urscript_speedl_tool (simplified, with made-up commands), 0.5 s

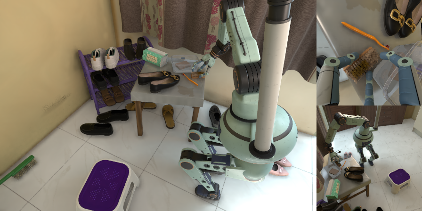R 281 834 1218, -55 84 -3, -45 -26 86, 58, tips 0 -36 147, 32 18 147, -32 19 147. Camera 1348, 0 69 73, 100 -1 0

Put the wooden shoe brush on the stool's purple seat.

speedl(in_tool([-0.001, -0.001, 0.013, 0.00, 0.00, 0.00]), a=5)
rq_move(227)
set_thumb([0.000, 0.028, -0.012])
set_index([-0.034, -0.019, -0.016])
set_middle([0.033, -0.021, -0.016])
